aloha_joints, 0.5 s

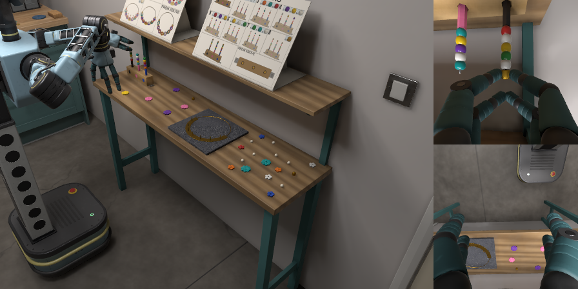R joints 64 111 -28 135 125 -108 -54, 251 -352 1071, 0 1 -100, 0 100 1, 112, tips 19 -66 131, 19 66 131, -19 66 131, -19 -66 131. L joints 60 45 -61 108 -158 63 147, 647 165 975, 88 -8 -48, 9 100 0, 8, tips 18 12 130, 19 -12 131, -19 -6 128, -19 6 128. Torso joints 633. Base. Camera -286 -1594 1706, 54 61 -58, 75 -66 1
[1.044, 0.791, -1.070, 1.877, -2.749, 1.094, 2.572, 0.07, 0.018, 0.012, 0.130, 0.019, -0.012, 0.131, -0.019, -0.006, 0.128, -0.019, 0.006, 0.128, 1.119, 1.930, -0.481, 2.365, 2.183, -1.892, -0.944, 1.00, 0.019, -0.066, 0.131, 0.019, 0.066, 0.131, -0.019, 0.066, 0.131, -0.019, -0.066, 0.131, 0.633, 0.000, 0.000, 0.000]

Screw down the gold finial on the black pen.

[1.134, 0.966, -1.140, 1.711, -1.901, 0.585, 1.688, 0.10, 0.018, 0.017, 0.131, 0.019, -0.017, 0.130, -0.019, -0.015, 0.130, -0.019, 0.015, 0.130, 1.118, 1.929, -0.482, 2.364, 2.181, -1.892, -0.945, 1.00, 0.019, -0.066, 0.131, 0.019, 0.066, 0.131, -0.019, 0.066, 0.131, -0.019, -0.066, 0.131, 0.633, 0.000, 0.000, 0.000]
